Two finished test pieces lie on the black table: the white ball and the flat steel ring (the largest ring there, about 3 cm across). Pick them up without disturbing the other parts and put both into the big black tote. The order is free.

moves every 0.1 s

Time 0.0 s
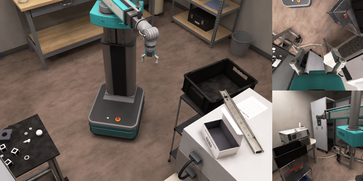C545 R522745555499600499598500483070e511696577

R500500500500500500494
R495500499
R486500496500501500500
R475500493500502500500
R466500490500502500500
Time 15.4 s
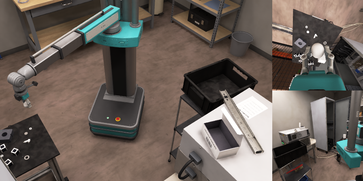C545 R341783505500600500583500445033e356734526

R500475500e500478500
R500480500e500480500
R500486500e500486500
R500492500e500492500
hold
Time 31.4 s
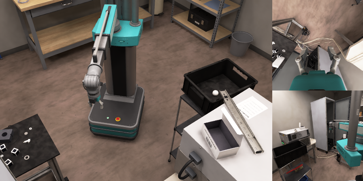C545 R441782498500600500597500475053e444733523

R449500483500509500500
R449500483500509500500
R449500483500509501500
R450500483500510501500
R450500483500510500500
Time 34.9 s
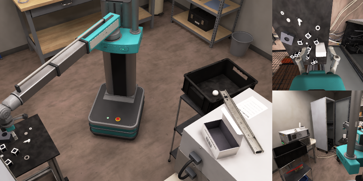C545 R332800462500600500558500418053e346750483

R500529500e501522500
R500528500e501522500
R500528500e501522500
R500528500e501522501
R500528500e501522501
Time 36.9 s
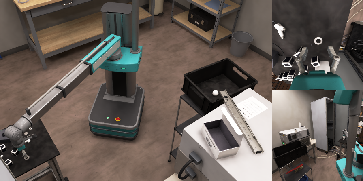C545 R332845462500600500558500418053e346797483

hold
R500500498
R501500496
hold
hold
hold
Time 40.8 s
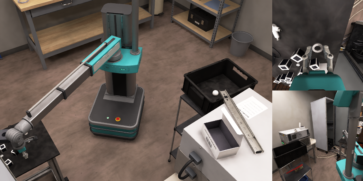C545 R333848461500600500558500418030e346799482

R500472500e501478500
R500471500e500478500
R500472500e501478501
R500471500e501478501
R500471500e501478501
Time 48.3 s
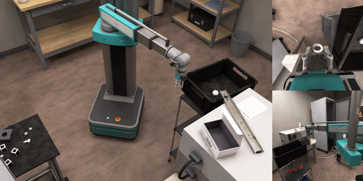C545 R572781544500600500585500553030e553732563

R551500518500491500500
R551500518500491500500
R550500518500491499500
R550500518500491499500
R550500518500491500500
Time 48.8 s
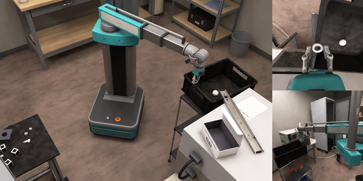C545 R600781554500600500575500566030e579732571

R551500518500491500500
R551500517500490499500
R550500518501490499500
R550500518501491500500
R551500518500491500500
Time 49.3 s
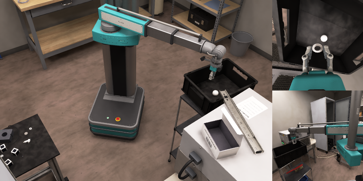C545 R628781564500600500562500579030e605732578

R551500518500491500500
R550500518500491499500
R549500517500491499500
R543500515500492500500
R535500512500494500500
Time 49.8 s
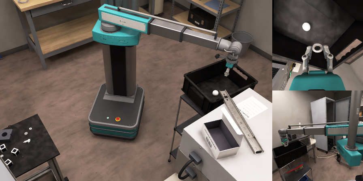C545 R654781573499600500548500588030e631732585

R526500510500495499500
R518500507
R509500503500498500500
R503500501
hold
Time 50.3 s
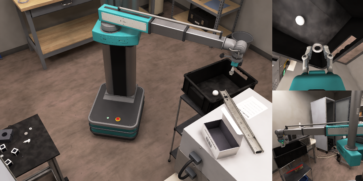C545 R661781575500600500544500590030e639732587

hold
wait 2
R500503500e500503499
R500509500e500509499
R500515500e500516499
R500521500e500519499
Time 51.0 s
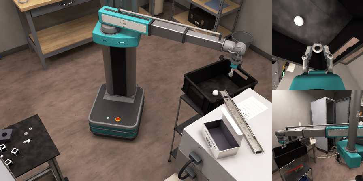C545 R661785575500600500544500590030e639735587

R500526500e500522499
R500529500e500522499
R500529500e500522499
R500528500e500522500
R500529500e500522500
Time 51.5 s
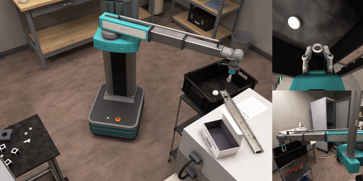C545 R661798575500600500544500590030e639748587

R500528500e500522500
R499529500e500522500
R500527500e500522499
R500529500e500522499
R500528500e500522500
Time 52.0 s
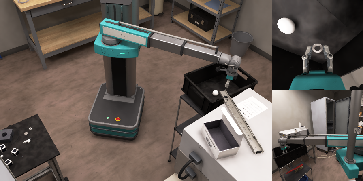C545 R661811575500600500544500590030e639760587

R500528500e500522500
R500527500e500522500
R500524500e500522500
R500518500e500518500
R500509500e500509500
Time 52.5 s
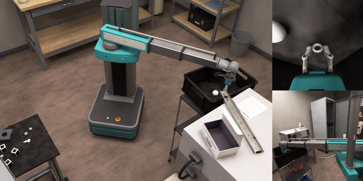C545 R661822575500600500544500590030e639772587

hold
hold
R500500500500500500540
hold
hold
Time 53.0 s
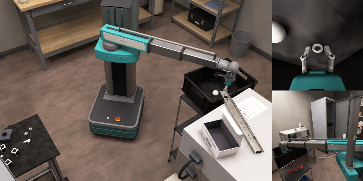C545 R661822575500600500544500590039e639773587

hold
hold
hold
hold
hold
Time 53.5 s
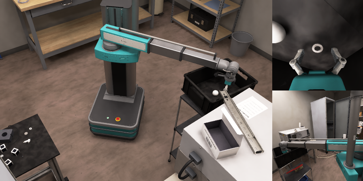C545 R661822575500600500544500590070e639773587

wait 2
R500499500
R500496500
R500491500e500491499
R499484500e500485499
R499478500e500480500
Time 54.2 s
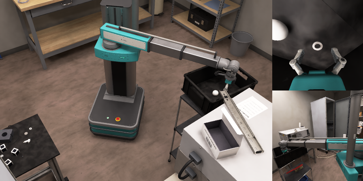C545 R661818575500600500544500590070e639769587

R500474500e500478500
R500471500e500478499
R500471500e500478500
R500471500e500478500
R500471500e500478500
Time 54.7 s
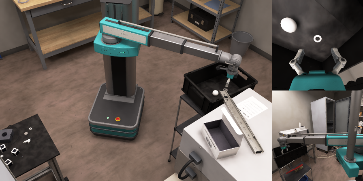C545 R661805575500600500544500590070e639756587

R500472500e500478500
R500471500e500478500
R500471500e500478500
R500471500e500478500
R500472500e500478500
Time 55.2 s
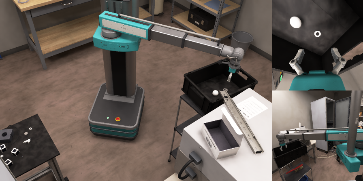C545 R661793575500600500544500590070e639744587

R500472500e500478500
R500472500e500478500
R500474500e500478500
R500479500e500479500
R500486500e500486500
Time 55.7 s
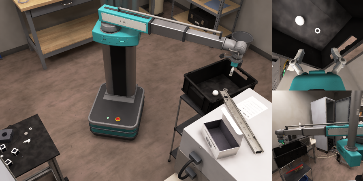C545 R661780575500600500544500590070e639732587

hold
hold
hold
hold
hold
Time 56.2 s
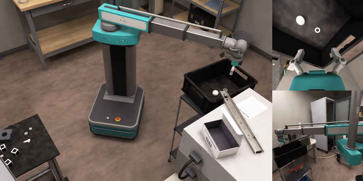C545 R661779575500600500544500590070e639730587

hold
hold
hold
hold
hold
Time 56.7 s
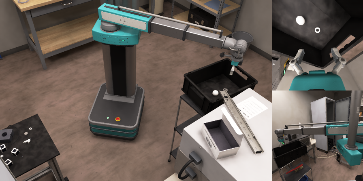C545 R661779575500600500544500590070e639730587

done
